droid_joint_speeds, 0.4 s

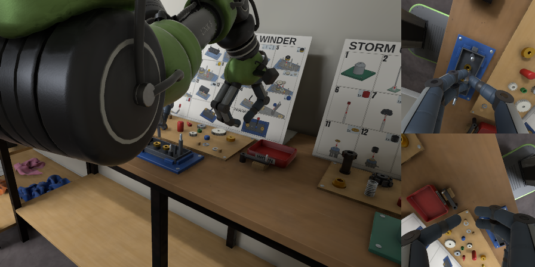R joints -14 -9 118 -23 -76 -145, 452 -175 111, 0 0 -100, -92 39 0, 21, tips 0 -20 129, 12 18 130, -12 19 130. L joints -39 -3 107 -30 -83 -128, 413 14 79, -7 1 -100, 96 26 -6, 0, tips 0 8 145, 12 -8 147, -12 -4 145. Torso joints 642. Base. Camera -50 -405 302, 78 51 -37, 56 -83 5

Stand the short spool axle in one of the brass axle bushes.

[0.00, 0.00, 0.00, 0.00, 0.00, 0.00, 0.84, 0.000, 0.000, 0.000, 0.000, 0.000, 0.000, 0.000, 0.000, 0.000, 0.03, 0.02, -0.09, 0.05, 0.00, -0.02, 1.00, 0.000, 0.000, 0.000, 0.000, 0.000, 0.000, 0.000, 0.000, 0.000, 0.000, 0.000, 0.000, 0.000]
